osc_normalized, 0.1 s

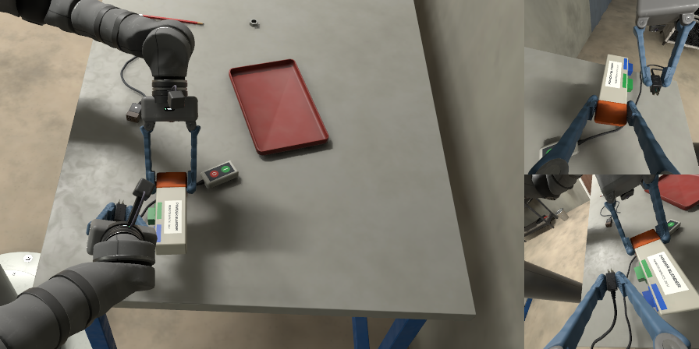R 344 -304 104, 15 75 -65, 88 -40 -26, 16. L 452 -269 89, -27 -68 -68, -93 37 0, 55. Camera 254 -915 1056, 30 50 -81, 90 -43 7

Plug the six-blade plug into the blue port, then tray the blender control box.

[0.015, -0.020, 0.026, 0.055, 0.044, -0.089, 1.00, 0.013, 0.004, 0.018, -0.009, 0.006, 0.041, 0.28]
